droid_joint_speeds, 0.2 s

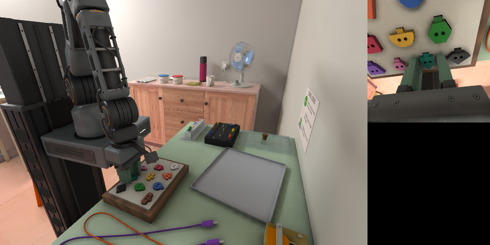R joints 30 18 143 0 19 -24, 296 -138 43, 0 0 -100, -11 -99 0, 29. Torso joints 468. Base. Camera 586 -482 377, -31 87 -39, 94 33 -2

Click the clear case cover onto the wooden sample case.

[0.00, 0.00, 0.00, 0.00, 0.00, -0.01, 0.64, 0.000, 0.000, 0.000, 0.00]
